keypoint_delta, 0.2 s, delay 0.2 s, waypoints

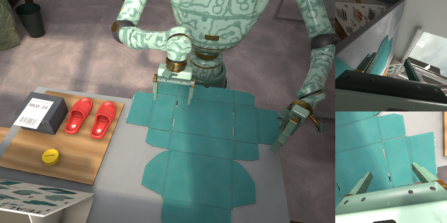R 44 692 638, -5 96 -27, -99 -1 14, 110. L 365 673 444, -61 29 -74, -15 -96 -26, 75. Base. Camera 1557, 3 77 64, 100 -4 0

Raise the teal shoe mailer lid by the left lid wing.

R516502517500499497500501497 L501508483485457512485501501 B500500500
